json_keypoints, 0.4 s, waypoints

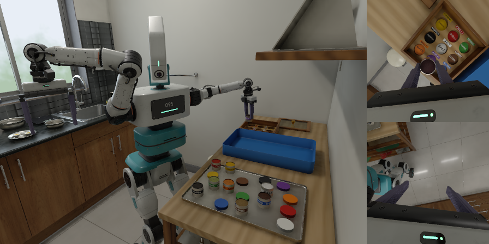R 138 -507 359, 0 0 -100, 0 -100 0, 128. L 99 745 116, 3 12 -99, 96 -29 0, 49. Base. Camera 1034 -586 614, -76 57 -32, 61 79 -3
{"right": {"points": [138.3, -506.6, 479.1, 138.3, -432.6, 359.0, 138.3, -580.6, 359.1]}, "left": {"points": [95.1, 730.7, 235.2, 131.9, 735.1, 116.0, 66.0, 755.1, 116.3]}, "base": [0.0, 0.0, 0.000]}

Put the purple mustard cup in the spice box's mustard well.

{"right": {"points": [138.6, -506.6, 479.0, 138.5, -432.7, 358.9, 138.5, -580.7, 359.0]}, "left": {"points": [107.9, 728.2, 190.7, 142.0, 733.5, 71.5, 81.7, 751.8, 71.7]}}
